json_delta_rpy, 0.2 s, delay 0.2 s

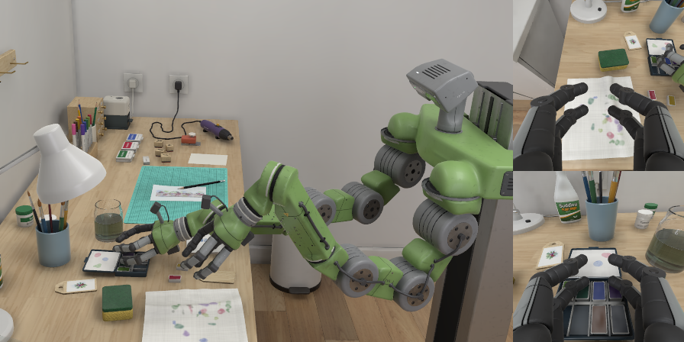R 857 92 42, 93 -1 -38, -1 -100 0, 28, tips 18 -22 146, 18 21 146, -18 22 146, -18 -22 146. L 670 339 150, 67 0 -74, 0 -100 0, 30, tips 18 23 146, 18 -23 146, -18 -23 146, -18 23 146. Camera 630 1473 811, -7 -93 -37, -100 5 5

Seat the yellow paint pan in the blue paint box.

{"right": {"position": {"x": -3.3, "y": -3.4, "z": 10.6}, "grip": 0.26, "thumb": {"thumb_x": 0.0, "thumb_y": -1.8, "thumb_z": 0.0}, "index": {"index_x": 0.0, "index_y": 1.8, "index_z": 0.8}, "middle": {"middle_x": 0.0, "middle_y": 1.9, "middle_z": 0.1}, "ring": {"ring_x": 0.0, "ring_y": -1.3, "ring_z": 0.2}}}
